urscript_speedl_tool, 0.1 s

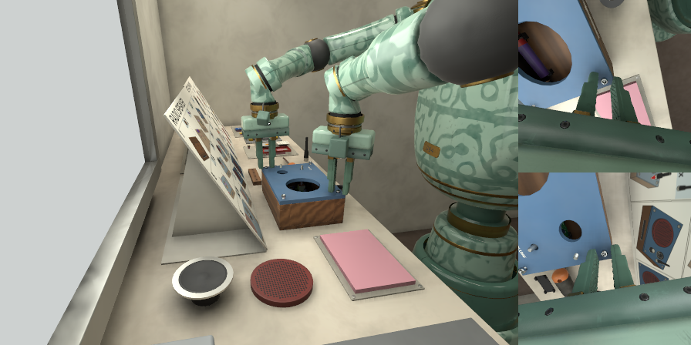R 11 261 724, 1 100 0, -98 1 -18, 18. L 160 262 569, -1 100 -1, 89 1 -45, 18. Base. Camera 1145, -1 37 93, 100 3 0

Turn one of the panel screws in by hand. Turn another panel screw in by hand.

speedl(in_tool([0.001, 0.000, -0.007, 0.03, 0.00, -2.00]), a=5) # right
rq_move(213) # right
speedl(in_tool([0.000, 0.000, 0.000, -0.01, 0.02, -1.92]), a=5) # left
rq_move(212) # left
set_base([0.000, 0.000, 0.00])
